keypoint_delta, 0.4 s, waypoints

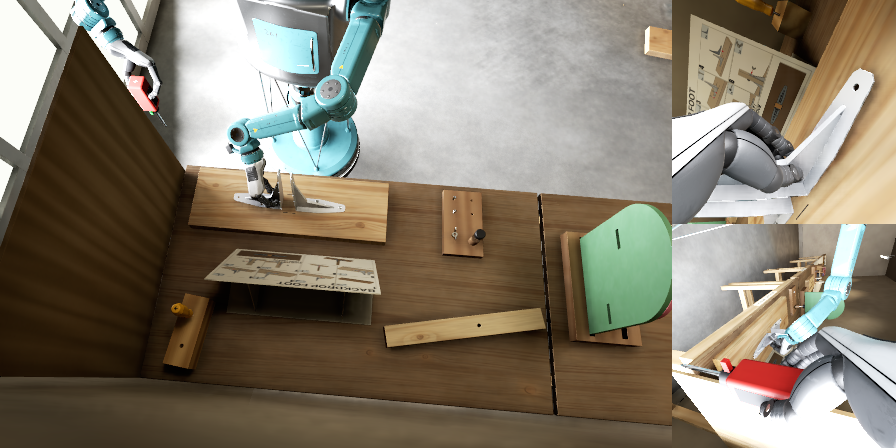R -526 1032 750, -5 72 -69, 100 -1 -8, 36, tips 16 20 124, 20 70 125, 5 71 125. L -183 1227 513, 46 87 -15, 7 13 99, 6, tips 16 -33 125, 22 -52 126, 3 -56 126. Base. Camera 1294, 1 94 33, 100 -1 0

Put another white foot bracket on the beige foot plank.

R500499500515500500486500502t502533489i500478493m499490496 L500498500499499494500500506t504477492i497518491m500505498
